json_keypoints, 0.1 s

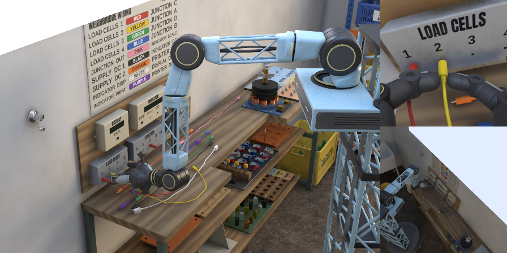R 837 -72 888, 84 -47 -28, -54 -80 -27, 7, tips 0 -16 158, 30 94 176, 0 14 161, -30 94 177. Base. Camera 536 1766 2041, 1 -89 -45, -100 -1 1
{"arm": {"points": [736.0, -15.6, 921.6, 843.9, -60.8, 891.5, 829.4, -82.5, 884.2], "thumb": [0.0, -16.3, 158.5], "index": [30.3, 93.9, 176.5], "middle": [0.0, 14.0, 161.5], "ring": [-30.3, 94.1, 176.9]}, "base": [0.0, 0.0, 0.000]}

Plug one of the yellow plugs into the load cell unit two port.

{"arm": {"points": [736.0, -15.1, 919.5, 846.3, -56.7, 890.4, 826.9, -85.6, 880.8], "thumb": [0.0, -21.2, 158.5], "index": [30.3, 106.9, 170.0], "middle": [0.0, 18.6, 161.0], "ring": [-30.3, 106.1, 170.4]}, "base": [-0.1, 0.0, 0.000]}
